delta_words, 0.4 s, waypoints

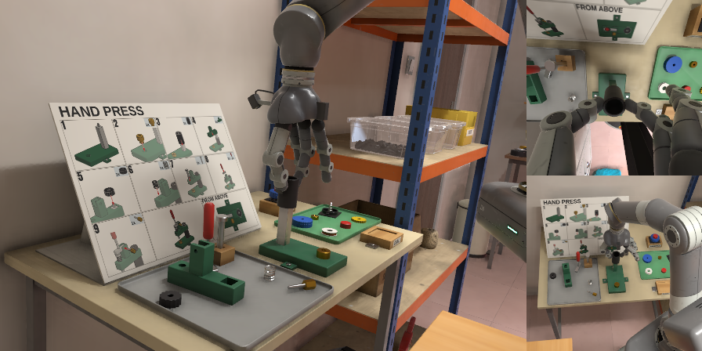R 68 191 892, 3 100 4, 58 -5 81, 31, tips 0 -29 175, 30 95 177, 0 26 177, -30 94 177. Camera 343, 2 21 98, 100 -9 0

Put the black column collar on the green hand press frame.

R down 50 tipaway 0 close 14t500511497i500500500m500484495r500500500
